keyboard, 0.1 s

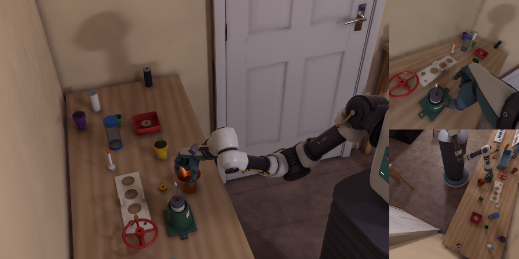R -90 1073 1039, -30 92 -24, -63 0 78, 38, tips 15 11 124, 14 83 125, 7 44 74, -10 40 66, -21 39 59. Base. Camera 2097, -3 64 77, 100 5 0

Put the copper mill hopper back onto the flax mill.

> d5 f2 w19 e3
